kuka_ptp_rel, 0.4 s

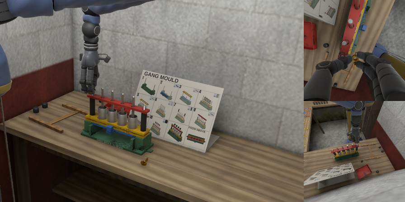R joints 99 34 -114 124 -71 -3 -23, 584 -128 240, -2 -1 -100, -93 -36 2, 8, tips 0 -17 176, 15 15 178, -15 14 178. Torso joints 880. Base. Camera -565 -1238 860, 76 52 -39, 58 -81 6

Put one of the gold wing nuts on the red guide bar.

PTP_REL {A1 2.02, A2 -3.46, A3 -0.86, A4 -3.28, A5 1.50, A6 2.93, A7 14.28}
GRIP(0.0)
SET_torso({t1 1.7})
